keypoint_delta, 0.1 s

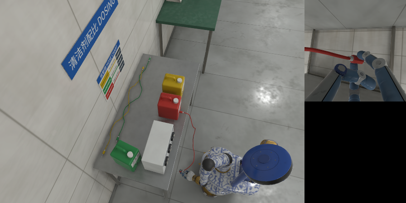R 123 2170 536, -69 50 52, -71 -34 -61, 23, tips 0 29 102, 15 4 151, -13 4 150. Base. Camera 2559, -6 85 53, 100 8 0

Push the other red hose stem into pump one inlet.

R504488461482485491505487514t500500500i484497494m516498494 B500500500
